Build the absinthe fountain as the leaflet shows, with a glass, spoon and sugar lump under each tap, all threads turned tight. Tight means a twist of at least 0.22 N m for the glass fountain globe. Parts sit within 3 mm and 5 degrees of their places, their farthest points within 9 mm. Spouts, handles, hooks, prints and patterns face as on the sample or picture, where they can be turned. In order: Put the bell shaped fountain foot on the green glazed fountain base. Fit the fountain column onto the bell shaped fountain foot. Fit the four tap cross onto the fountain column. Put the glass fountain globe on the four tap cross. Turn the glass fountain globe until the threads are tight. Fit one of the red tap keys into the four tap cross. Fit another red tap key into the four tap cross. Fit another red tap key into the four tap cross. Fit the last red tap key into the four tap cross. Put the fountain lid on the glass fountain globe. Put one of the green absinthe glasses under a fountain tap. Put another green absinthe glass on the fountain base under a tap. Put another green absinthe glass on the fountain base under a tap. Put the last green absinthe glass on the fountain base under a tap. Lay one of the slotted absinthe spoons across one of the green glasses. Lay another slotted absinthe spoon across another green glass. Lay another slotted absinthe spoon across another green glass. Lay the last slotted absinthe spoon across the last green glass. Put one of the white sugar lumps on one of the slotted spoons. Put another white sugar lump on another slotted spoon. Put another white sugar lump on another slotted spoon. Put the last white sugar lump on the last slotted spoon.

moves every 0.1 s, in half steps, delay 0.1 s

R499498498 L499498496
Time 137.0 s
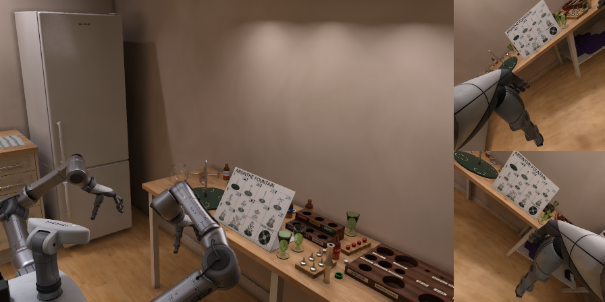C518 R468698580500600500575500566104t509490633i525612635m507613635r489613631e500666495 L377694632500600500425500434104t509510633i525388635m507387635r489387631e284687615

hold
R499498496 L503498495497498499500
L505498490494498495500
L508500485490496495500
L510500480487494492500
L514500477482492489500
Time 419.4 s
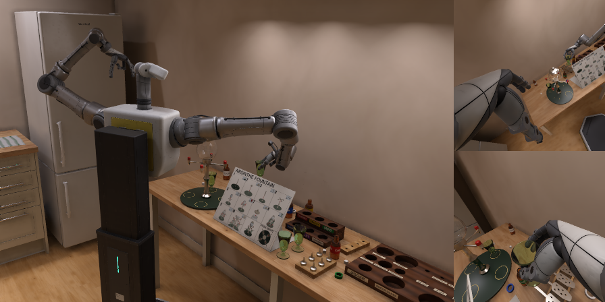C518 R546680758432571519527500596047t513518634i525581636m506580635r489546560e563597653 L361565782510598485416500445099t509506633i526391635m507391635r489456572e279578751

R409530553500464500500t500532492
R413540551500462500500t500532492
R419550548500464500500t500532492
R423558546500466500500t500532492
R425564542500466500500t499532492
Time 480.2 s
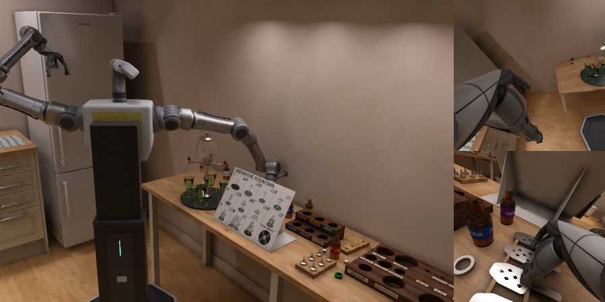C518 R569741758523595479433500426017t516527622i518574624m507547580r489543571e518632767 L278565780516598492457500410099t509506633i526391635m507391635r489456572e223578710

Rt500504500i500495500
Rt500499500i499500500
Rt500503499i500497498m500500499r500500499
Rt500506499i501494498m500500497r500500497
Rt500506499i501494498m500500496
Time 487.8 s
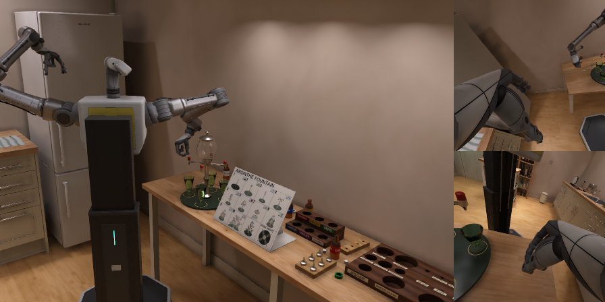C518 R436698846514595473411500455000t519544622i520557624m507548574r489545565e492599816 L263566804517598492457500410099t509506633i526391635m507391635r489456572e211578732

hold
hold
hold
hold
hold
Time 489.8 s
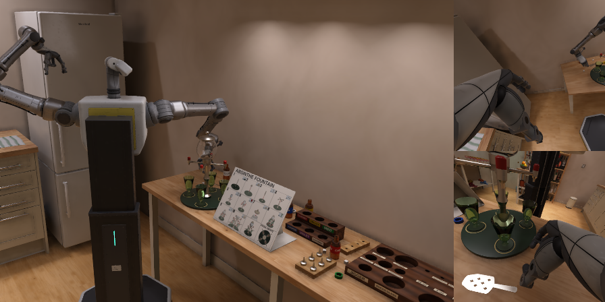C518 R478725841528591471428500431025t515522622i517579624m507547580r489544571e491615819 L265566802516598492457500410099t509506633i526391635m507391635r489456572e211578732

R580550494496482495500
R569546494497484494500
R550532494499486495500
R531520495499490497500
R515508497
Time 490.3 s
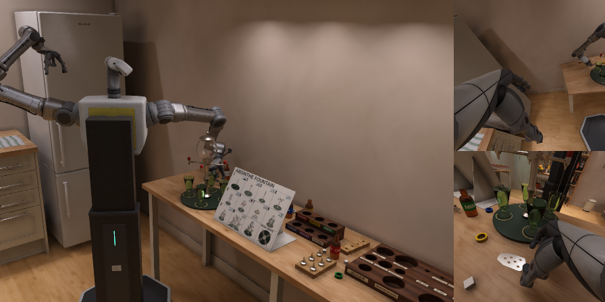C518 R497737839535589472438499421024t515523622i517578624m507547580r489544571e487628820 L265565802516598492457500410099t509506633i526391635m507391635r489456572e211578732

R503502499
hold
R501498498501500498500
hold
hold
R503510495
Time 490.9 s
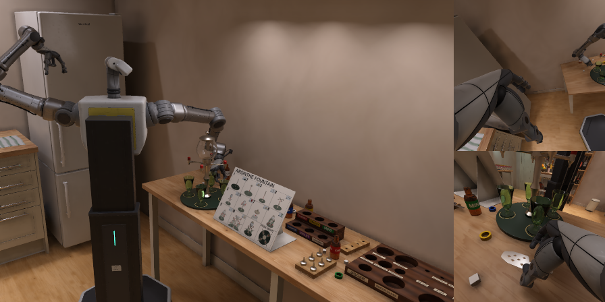C518 R498737839536589472439500421024t515523622i517578624m507547580r489544571e486629820 L265565802516598492457500410099t509506633i526391635m507391635r489456572e211578732

R507520492
R508526491e488522505
R511526490e488522505
R510522492e489522503
R507516492
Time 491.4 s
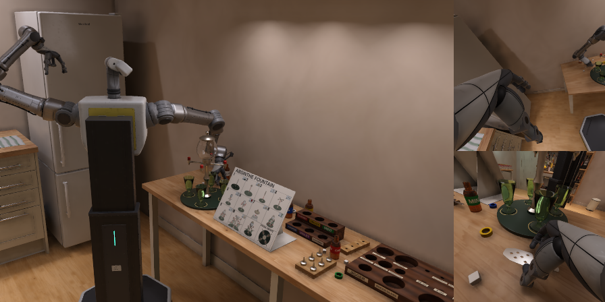C518 R500743838536589472439500421024t515523622i517578624m507547580r489544571e485634820 L265565802516598492457500410099t509506633i526391635m507391635r489456572e211578732

hold
hold
hold
Rt500503500i500497500
Rt501504500i501495500
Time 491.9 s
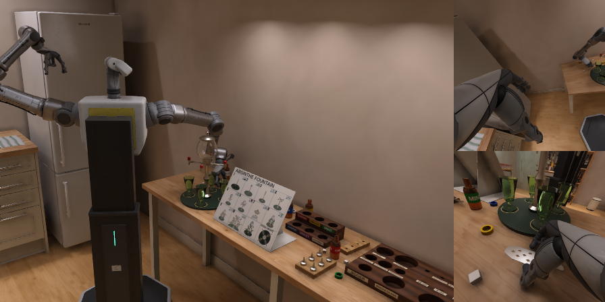C518 R501745837536589473439500421023t515523622i517577623m507547580r489544571e484635820 L265565802516598492457500410099t509506633i526391635m507391635r489456572e211578732

Rt501504500
Rt501504500i501495500
Rt501504500i500495500
Rt501504500i500495500
R501500498t500502500i500498499
Rt500505499i500495498m500500497r500500498
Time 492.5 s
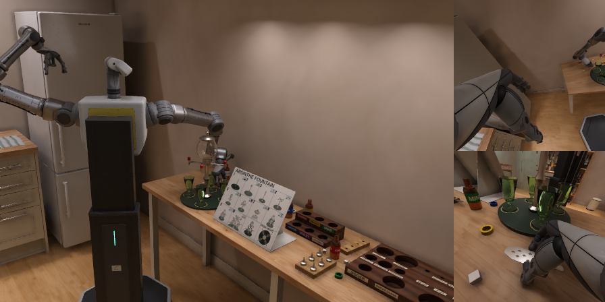C518 R501745837536589472439500421016t516527622i518572624m507547580r489544571e484635820 L265565802516598492457500410099t509506633i526391635m507391635r489456572e211578732

Rt500508498i501492497r500500497
Rt500508498m500500496r500500497
Rt500508498m500500497r500500497
Rt500508498m500500497r500500497
Rt500508498m500500497r500500497
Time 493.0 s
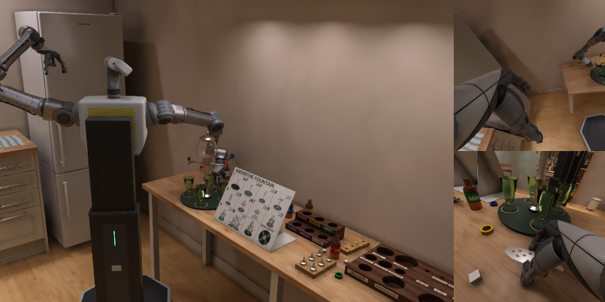C518 R501745837536589472439500421016t516527622i518572624m507548575r489544567e484636820 L265565802516598492457500410099t509506633i526391635m507391635r489456572e211578732

hold
Rt500508498m500500497r500501497
R499494497
R499482497t500508498m500500497r500501497
R499472497t500507498m500500497
R497464498t500505499i501495498m500501498r500501498
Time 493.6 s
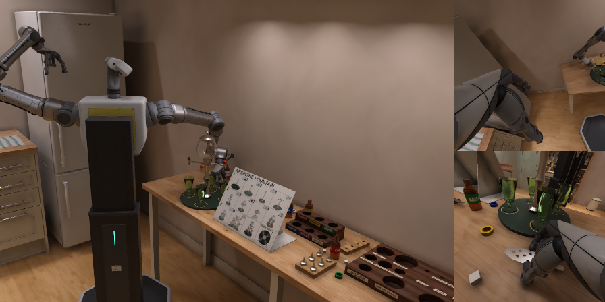C518 R501744837536589473439500420016t516527622i518572624m507548571r489545563e485634820 L265565802516598492457500410099t509506633i526391635m507391635r489456572e211578732

R486452501500498500500t500504499i501496498m500501500r500501500
R472436504500494500500t500504499m500500502r500500501
R462420506500492500500t500504499r500500502e516434500
R457410507500492500500t500505499i501495498e511426502
R449404507499492502500t500506499i501494498
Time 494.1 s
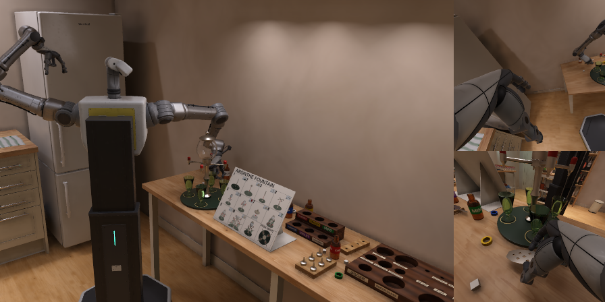C518 R496729838538589475443501418016t516527622i518572624m507548570r489545562e490620818 L266565802516598492457500410099t509506633i526391635m507391635r489456572e211578732

R447402508499492502500t500506499m500500499r500500499
R441408502497490501500t500507499i501493498m500500498r500501498
R433414496498490499500t500508498i501492497
R423426490498490499500t500509497m500501498
R414438480497490501500t500509497r500500499e490468508
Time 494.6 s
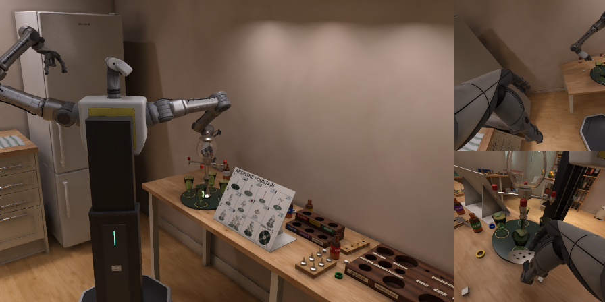C518 R478702840540589479452501413016t516527623i518572624m507548569r489546561e493601815 L265565802516598492457500410099t509506633i526391635m507391635r489456572e211578732

R406456471497490501500t500509497e484474516
R401472463499490502500t500508498e481488521
R403488455499490502500t500508498e479502525
R407502446499490502500t500508498e472508532
R419514432497488501500t500508498
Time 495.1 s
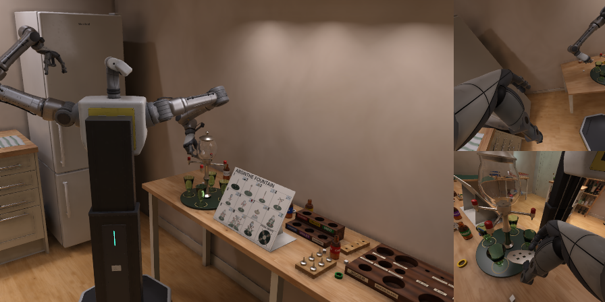C518 R453694831542589483461501408017t516527622i518572624m507549568r489546560e488597820 L265565802516598492457500410099t509506633i526391635m507391635r489456572e211578732

R438526420497488501500t500508498
R463538409499488502500t500509498
R491546404499488502500t500509498
R513550406498488503500t500509497e511538490
R524548415498490503500t500508497e518532485
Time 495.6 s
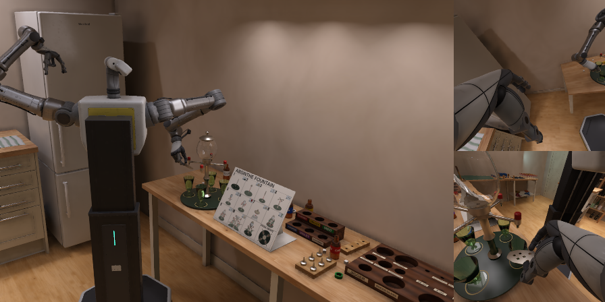C518 R441701811545589487472500404017t516527623i518572624m507549568r489546560e487604823 L265565802516598492457500410099t509506633i526391635m507391635r489456572e211578732

R524536435499494502500t500508497e517526482
R519524456499496502500t500508498e510518487
R511514477t500507499i501493498
R504506489500498500500t500505499i500495499
Rt500504499i500496499m500499502r500500502
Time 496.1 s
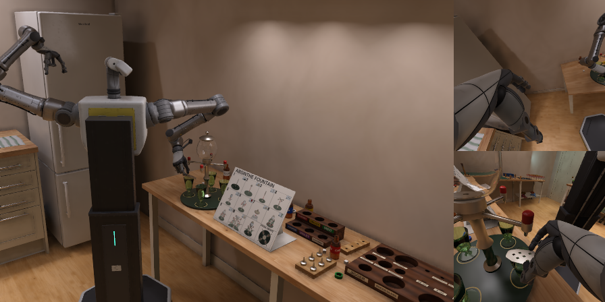C518 R447711795544589489478499403017t516527622i518572624m507549568r489546560e490610819 L265565802516598492457500410099t509506633i526391635m507391635r489456572e211578732

Rt500504499m500499503r500499502
Rt500504499m500499503r500499503
Rt500504499
hold
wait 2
R502498501
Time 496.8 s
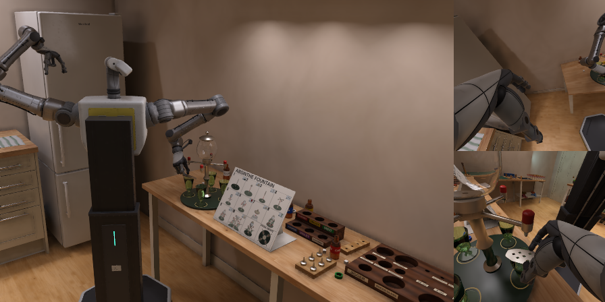C518 R447711795544589489478499402016t516527622i518572624m507548571r489545564e490610819 L265565802516598492457500410099t509506633i526391635m507391635r489456572e211578732

hold
R503500499
hold
hold
R500502496502502501500
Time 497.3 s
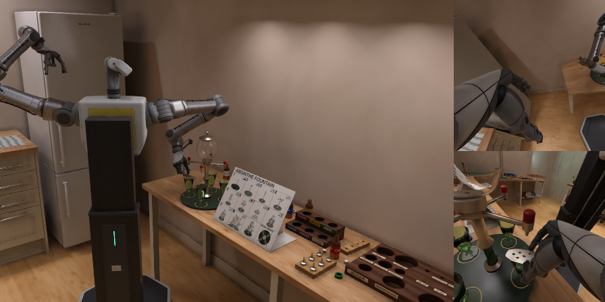C518 R447711796544589489478499402016t516527622i518572624m507548571r489545564e490610819 L265565802516598492457500410099t509506633i526391635m507391635r489456572e211578732

R499506495504504500500
R500508496504504500500t500504499m500500501
R501508498503504499500t500504499
R501506498t500504499
Rt500504499
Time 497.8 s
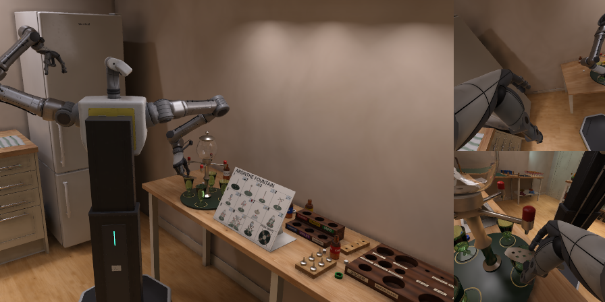C518 R447713795544589490475502403016t516527622i518572624m507548572r489545564e491611818 L265565802516598492457500410099t509506633i526391635m507391635r489456572e211578732

Rt500504499
Rt499504499
Rt499504499
Rt499504499
Rt499503499i500497499
Rt500501500i500499500
Rt500499500i500501500
hold
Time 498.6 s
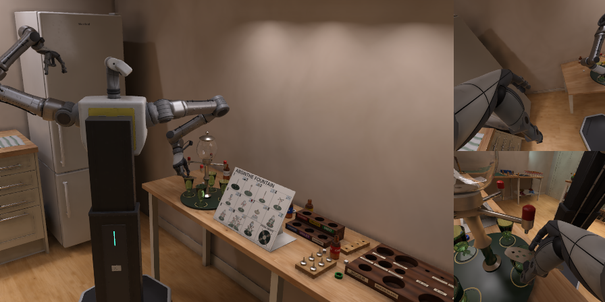C518 R447713795544589490475502403016t516527622i518572624m507548572r489545564e491611818 L265565802516598492457500410099t509506633i526391635m507391635r489456572e211578732

Rt500498500i500502500
Rt500497500i500504500m500500503r500499503
Rt500499500m500499505r500499505
Rm500500506r500499505
Rr500499504
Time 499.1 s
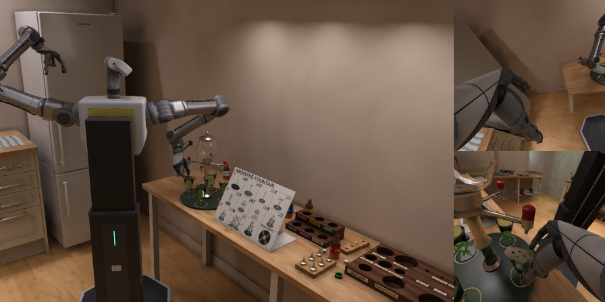C518 R447713795544589490475502403020t515525622i518576624m507547577r489544568e491611818 L265565802516598492457500410099t509506633i526391635m507391635r489456572e211578732

Rm500500503r500499503
hold
hold
R493484500
R484466504t500499500i500501500
R476454521502502501500t500498500i500502500
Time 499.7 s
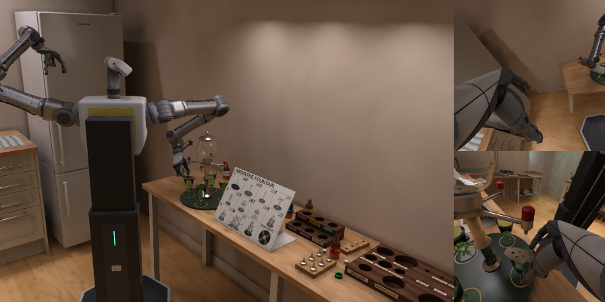C518 R446712796544589490475502403020t516525622i518576624m507547580r489543571e491610819 L265565802516598492457500410099t509506633i526391635m507391635r489456572e211578732

R472448539
R468442562499504502500i499501499
R468442579499508502500
R485446586499508502500
R508452586501508503500
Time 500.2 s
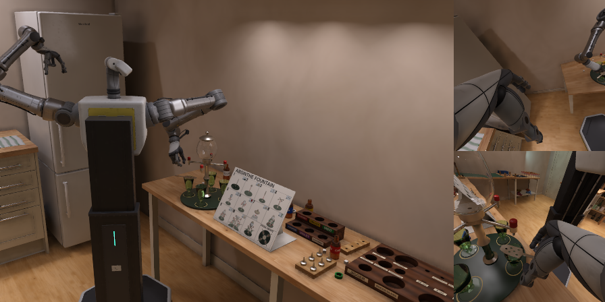C518 R438697809543590489472502404023t515524622i517578623m507547580r489543571e487601822 L265565802516598492457500410099t509506633i526391635m507391635r489456572e211578732

R539464580501508503500e506468490
R568476574501508503500e513478482
R586486566502508501500e519486476
R597494556502508501500e523496472
R604498544502506501500e525498468
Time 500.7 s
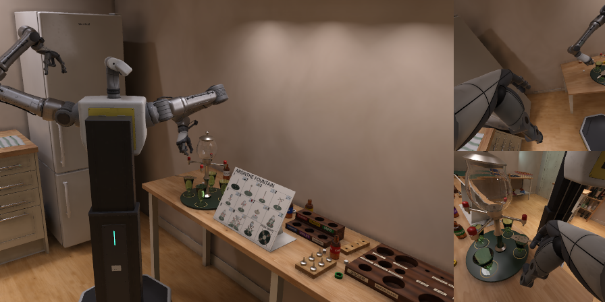C518 R450689830539591486464501407023t515523622i517578623m507547580r489543571e490594818 L265565802516598492457500410099t509506633i526391635m507391635r489456572e211578732

R609500531502506501500e523494469
R612500514500506500500
R615500502503506499500
R615500486503506499500
R611500472502506501500
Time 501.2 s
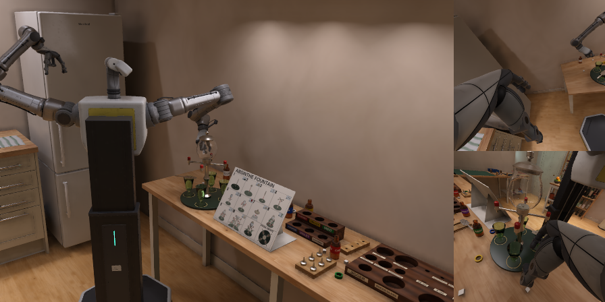C518 R482689837536592484457501410023t515523622i517578623m507547580r489543571e499592805 L265565802516598492457500410099t509506633i526391635m507391635r489456572e211578732

R607500460500506500500
R604500449500506500500
R595500437502506501500
R585498427502506501500
R573498415501506498500
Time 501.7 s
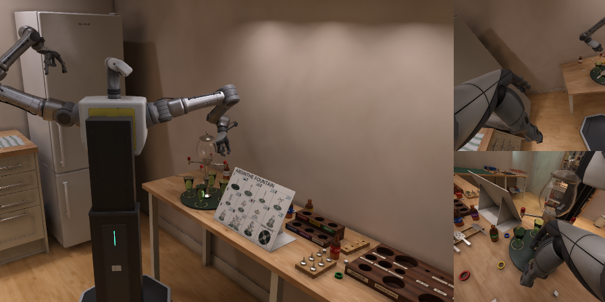C518 R509689824532593482452500413023t515523622i517578623m507547580r489543571e507590788 L266565802516598492457500410099t509506633i526391635m507391635r489456572e211578732

R563498407500508500500
R553502401502508501500
R549506401502506501500
R547516400501506503500
R548528403501508503500
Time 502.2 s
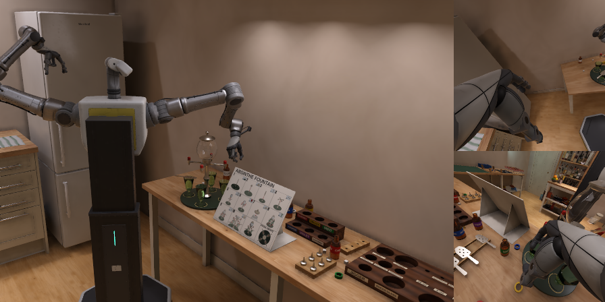C518 R525690799530593481446501416023t515523622i517578623m507547580r489543571e510584770 L266565802516598492457500410099t509506633i526391635m507391635r489456572e211578732

R550540411502508501500
R552550415502506501500
R550558423501506503500
R550564427502508501500
R549570431502506501500e502538540
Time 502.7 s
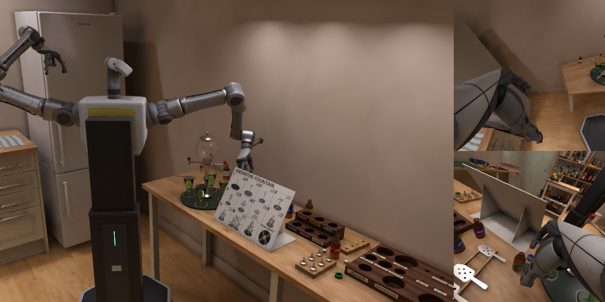C518 R538702778527594480441500419023t515523622i517578623m507547580r489543571e511586768 L265565802516598492457500410099t509506633i526391635m507391635r489456572e211578732

R550572434502506501500e502550545
R550570439502506501500e504566537
R548572433502506501500
R545568438502506501500
R541560445e502582501 Le500500500
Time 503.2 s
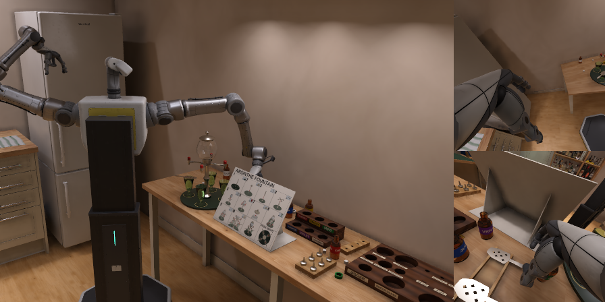C518 R553724758524595480435500424023t515523622i517578623m507547580r489543571e512607779 L266565802516598492457500410099t509506633i526391635m507391635r489456572e211578732

R529544459500504500500e503564488
R517526471e502540485
R507510488
hold
R498498499503500499500
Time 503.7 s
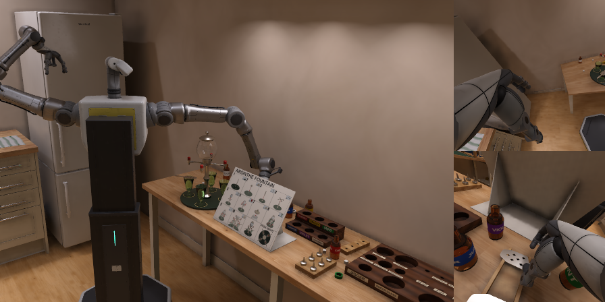C518 R559734750523595479433499426023t515523622i517578623m507547580r489543571e512617777 L266565802516598492457500410099t509506633i526391635m507391635r489456572e211578732

hold
hold
hold
hold
R498496499
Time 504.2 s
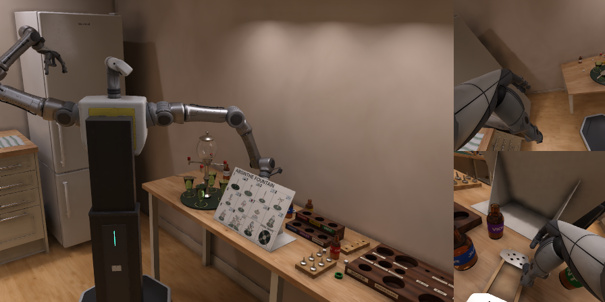C518 R559734750523595480433500426023t515523622i517578623m507547580r489543571e512617776 L266565802516598492457500410099t509506633i526391635m507391635r489456572e211578732

hold
hold
hold
R500508496498500499500
R503520495
R506526494e499532490
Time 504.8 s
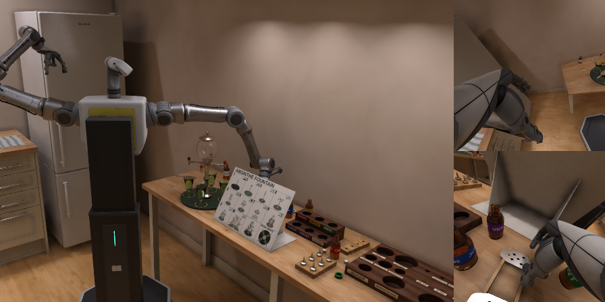C518 R559735750523595479433500426023t515523622i517578623m507547580r489543571e512619777 L266565802516598492457500410099t509506633i526391635m507391635r489456572e211578732

R507526492e500532484
R505520491e501528487
R501516494e499520490
R500508496e498512499
Re500504500
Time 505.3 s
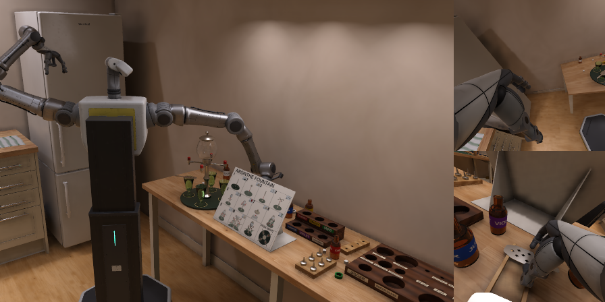C518 R561741749523595479433499426023t515523622i517578623m507547580r489543571e512626774 L266565802516598492457500410099t509506633i526391635m507391635r489456572e211578732

hold
Rt500502500i500499500
Rt501505500i501495500
Rt501505500
Rt501505500i501495500
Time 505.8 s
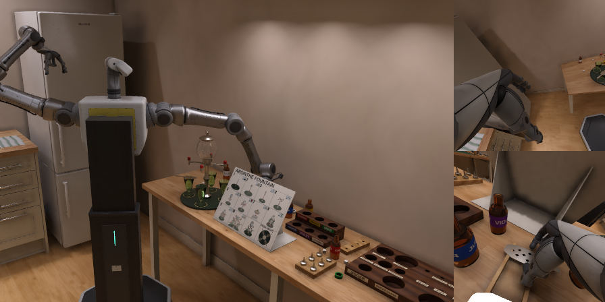C518 R561741749523595479433500426020t516525622i517576623m507547580r489543571e512626774 L266565802516598492457500410099t509506633i526391635m507391635r489456572e211578732

Rt501505500i500496501
R498498499t500501500i499500500
Rt500503499i500497499
Rt500506498i501494497m500500497r500500497
Rt500508498i501492497
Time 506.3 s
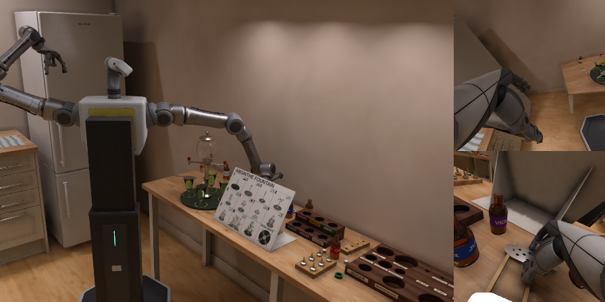C518 R561741749523595479433500426015t516529623i517573624m507547580r489543571e512626774 L266565802516598492457500410099t509506633i526391635m507391635r489456572e211578732

Rt500508498m500500496r500500497
Rt501509498i502491497m500500497r500500497
Rt501509498m500500497r500500497
Rt500509498m500500497r500500497
R498496499t501508498m500500497r500501497
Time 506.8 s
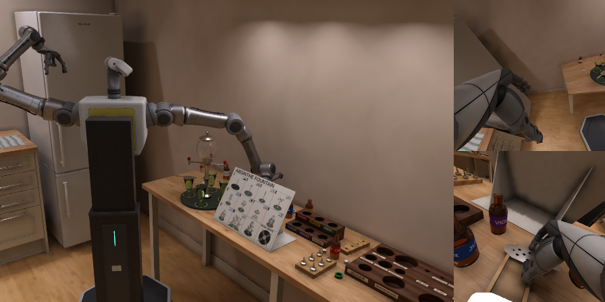C518 R561741749523595479433500426015t516529623i518573624m507547575r489543566e512626774 L266565802516598492457500410099t509506633i526391635m507391635r489456572e211578732

R498486499
R499474497t501509497m500500497r500501497
R499466497
R499458497500504500500t501509497m500501497r500501498
R499438497500510500500
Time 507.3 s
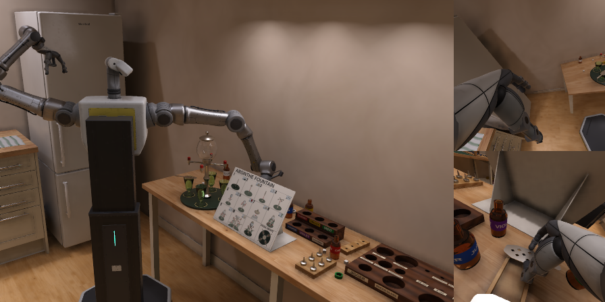C518 R561736749523595479433500426015t516529623i518573624m507547570r489545561e513619773 L266565802516598492457500410099t509506633i526391635m507391635r489456572e211578732

R498416499500514500500
R498400499500516500500t501508498m500501499r500502499
R496392502500520500500
R486398515502524501500
R473410531501524503500
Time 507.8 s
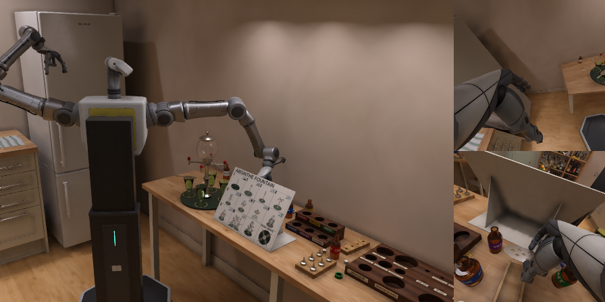C518 R560714749521595476424501435016t516529623i518573624m507549568r489547560e514601769 L266565802516598492457500410099t509506633i526391635m507391635r489456572e211578732

R455432550499526502500
R440454567499528502500
R431476578499526502500
R429492581500524500500
R428504583502522501500
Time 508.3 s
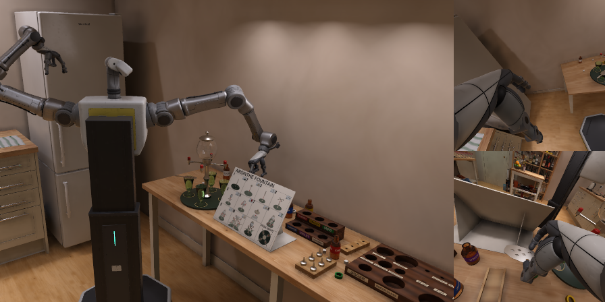C518 R548698764515595472411500455016t516529623i518573624m507549568r489547560e512588766 L266565802516598492457500410099t509506633i526391635m507391635r489456572e211578732

R426508584501520503500
R426510584501520503500
R426512584502522501500
R427510582502522501500
R427508582502520501500
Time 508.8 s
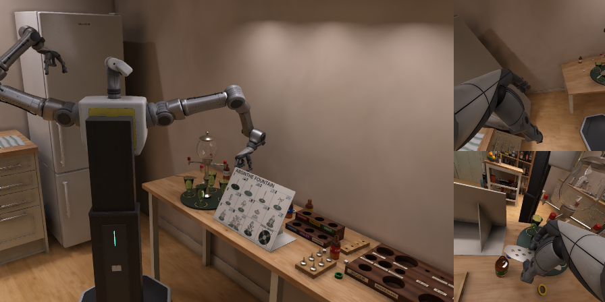C518 R526701789508595470403500475016t516529623i518573624m507549568r489547560e512590770 L266565802516598492457500410099t509506633i526391635m507391635r489456572e211578732

R427508582500520500500e498518531
R428510583500520500500
R428510583502520501500
R428510580502520501500
R425510577502522501500
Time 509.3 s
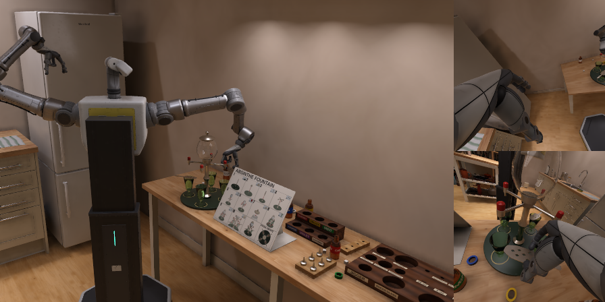C518 R508703810503595468400500491016t516529623i518573624m507549568r489547560e511594777 L266565802516598492457500410099t509506633i526391635m507391635r489456572e211578732

R422512570502524501500
R427514550502524501500
R435516524503524499500
R449516489503522499500
R465516461502520501500
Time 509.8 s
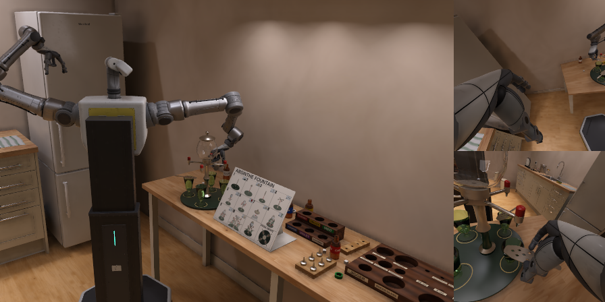C518 R488708827497595468401501513016t516529623i518573624m507549568r489547560e510599783 L266565802516598492457500410099t509506633i526391635m507391635r489456572e211578732

R481514454502514501500
R492508463502508501500
R496504479502504501500
R498500492
R499498497
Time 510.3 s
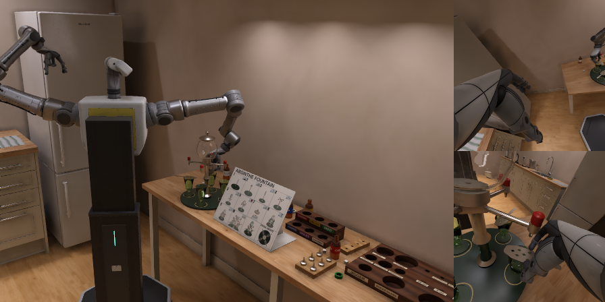C518 R483711818493595470403500524016t516529623i518573624m507549568r489547560e511596778 L266565801516598492457500410099t509506633i526391635m507391635r489456572e211578732

hold
hold
hold
hold
hold
R501500498
